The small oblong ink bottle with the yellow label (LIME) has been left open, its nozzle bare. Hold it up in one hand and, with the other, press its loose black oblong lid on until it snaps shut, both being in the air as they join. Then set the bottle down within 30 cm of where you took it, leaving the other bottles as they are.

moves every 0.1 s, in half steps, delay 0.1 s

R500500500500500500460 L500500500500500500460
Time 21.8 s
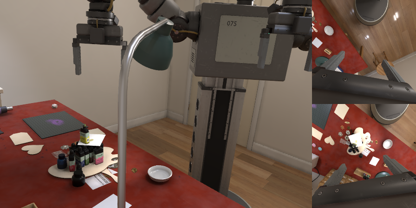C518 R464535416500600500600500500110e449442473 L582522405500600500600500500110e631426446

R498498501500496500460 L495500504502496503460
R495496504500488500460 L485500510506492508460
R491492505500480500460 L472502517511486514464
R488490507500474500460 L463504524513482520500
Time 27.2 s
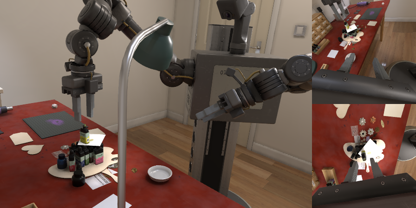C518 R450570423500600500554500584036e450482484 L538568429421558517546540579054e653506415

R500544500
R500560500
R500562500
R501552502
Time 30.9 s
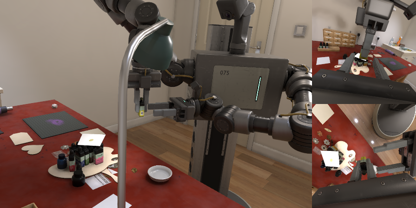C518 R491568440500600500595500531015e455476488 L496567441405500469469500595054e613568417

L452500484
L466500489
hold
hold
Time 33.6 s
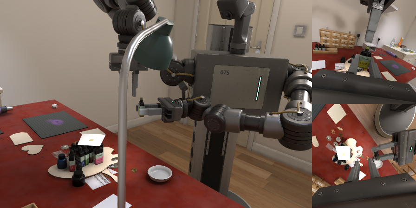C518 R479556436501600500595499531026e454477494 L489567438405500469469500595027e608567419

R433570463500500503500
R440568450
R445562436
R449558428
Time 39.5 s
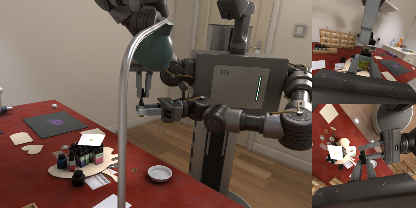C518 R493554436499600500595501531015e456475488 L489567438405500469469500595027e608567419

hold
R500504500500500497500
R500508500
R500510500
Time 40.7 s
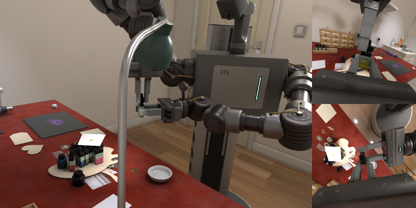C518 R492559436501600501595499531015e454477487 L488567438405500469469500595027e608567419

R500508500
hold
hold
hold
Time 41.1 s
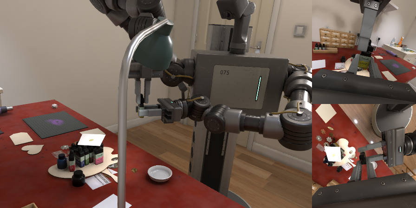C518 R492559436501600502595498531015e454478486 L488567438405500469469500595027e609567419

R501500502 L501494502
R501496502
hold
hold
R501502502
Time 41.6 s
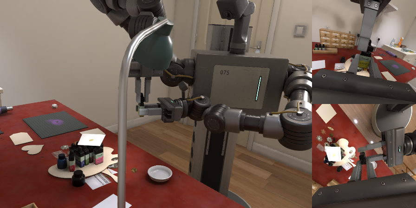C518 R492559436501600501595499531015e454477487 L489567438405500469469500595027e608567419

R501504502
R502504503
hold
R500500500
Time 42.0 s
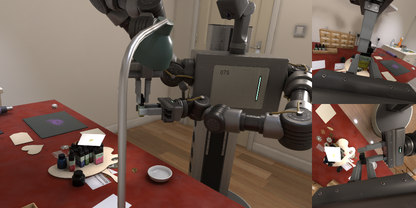C518 R492559437501600501595499531015e454477487 L489566438405500469469500595027e608567419

R500502497
hold
R499504498
hold
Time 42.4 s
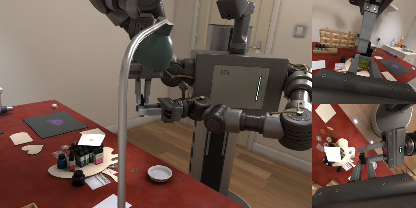C518 R492560436501600501595499531015e454478486 L489567438405500469469500595027e608567419

hold
hold
R500508500
R501514502
R500516500
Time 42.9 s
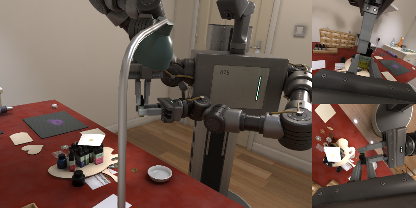C518 R492561436501600501595499531015e453478486 L489567438405500469469500595027e608567419

R500514500
R500514500
R501516502
R500518500
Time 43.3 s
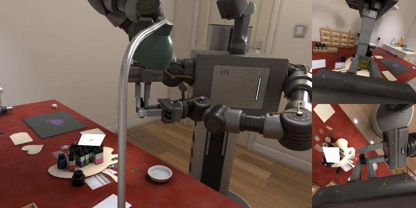C518 R492563436501600501595499531015e453479485 L489568438405501469469500595027e609568419

R500518500
hold
hold
R500508500
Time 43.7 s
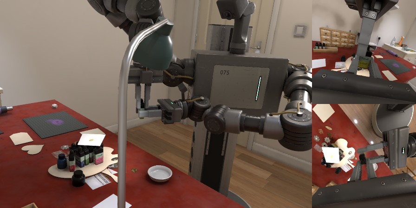C518 R492563436501600502595499531015e453479484 L489568438405501469469500595027e609568419

R500504500
R498500501
R498498501
R500496500
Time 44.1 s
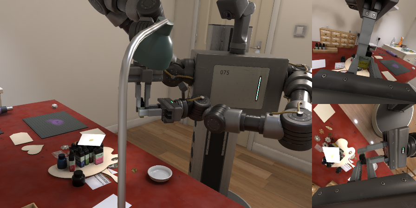C518 R492562436501600501595499531015e453478485 L489567438405500469469499595027e609567419

R500496500
R500496500
hold
hold
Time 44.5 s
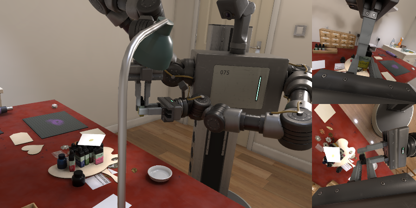C518 R492561436501600501595499531015e454478486 L488566438405500469469499595027e608567419

L502504499500500500523
hold
R502496499
hold
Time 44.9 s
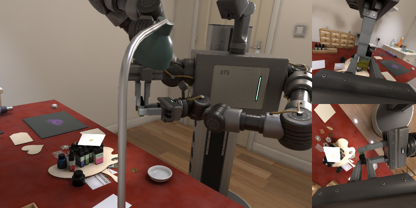C518 R492561436501600501595499531015e454478486 L488566438405500469469499595046e608567419

hold
L500500500
L511500504
L531500511
R494506505 L555500518
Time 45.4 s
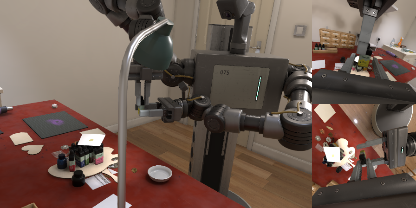C518 R492561436501600501595499531015e454478486 L489567439405500469469499595050e609567419

R481516515 L577498524
R463530527498500501500 L588500528
R447544539 L590500531
R436554545e453550547 L579500527
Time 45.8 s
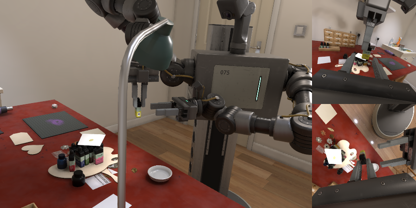C518 R488564439501600501595499531015e450481488 L504566443405500469469499595050e617569416

R431556549500500503500e460544556 L559500520
R431558549498500504500e473532562 L537500512e512534509
R431562549e483520562 L517500505
R444570542e524468540
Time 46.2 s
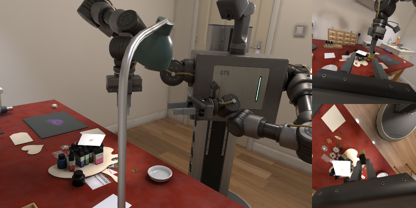C518 R475576448500600500595500531015e441491499 L517567448405500469469499595050e623577416

R464576526e574406488
R483568514e593394440
R494550502e572428423
R496536501e543464438
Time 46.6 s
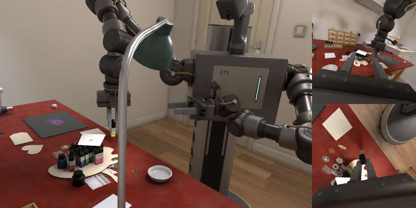C518 R467592454499600500595501531015e454476494 L517567447405500469469499595050e623577416

R496524501e522486460
R500516500e510494474
R502512499e509496475
R502510499e507496479
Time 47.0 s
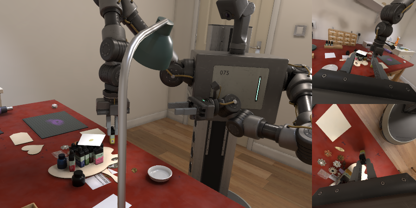C518 R466597454500600500595500531015e457474488 L517567448405500469469499595050e623577416

R500506500e504498489
Re502500499
hold
hold
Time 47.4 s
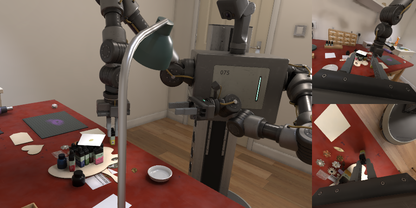C518 R466598454499600500595501531015e458474485 L517567448405500469469499595050e623577416

R500500500
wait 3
R500500500500500500519
hold
hold
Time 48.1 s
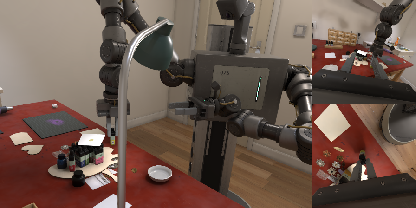C518 R466598454500600500595500531015e459474486 L517567448405500469469499595050e623577416

hold
hold
hold
hold
R500488500e498498517
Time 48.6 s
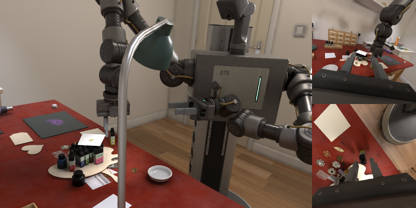C518 R466598454500600500595500531034e459474486 L517567448405500469469499595050e623577416

R500474500e495496539
R501454502e496494559
R501440502e497492571
R500432500e497496574
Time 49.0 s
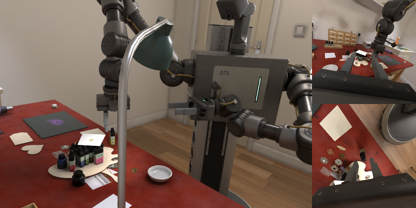C518 R466591454500600499595500531034e458473493 L517567448405500469469499595050e623577416

R500436500e495504568
R500448500500500500500e492510552
R500460500e488512537
R500478500e491508517
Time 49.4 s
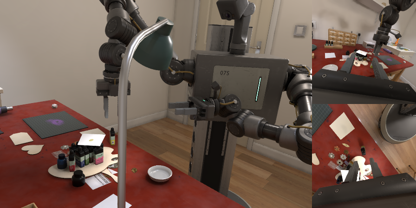C518 R466579454500600499595501531034e457474507 L517567448405500469469499595050e623577416

R502492499e495504504
hold
hold
hold
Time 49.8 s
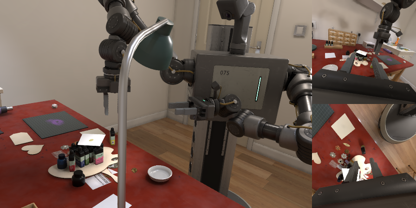C518 R466577454500600499595500531034e456475509 L517567447405500469469499595050e623577416

hold
hold
hold
hold
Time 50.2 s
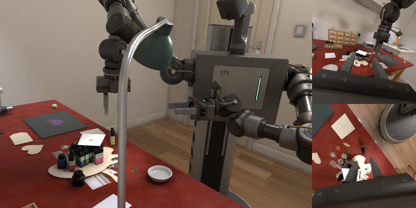C518 R466577454500600499595501531034e456475509 L517567448405500469469499595050e623577416

hold
hold
hold
hold
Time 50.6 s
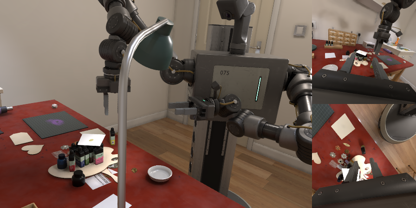C518 R466577454500600499595501531034e456475509 L517567448405500469469499595050e623577416

done
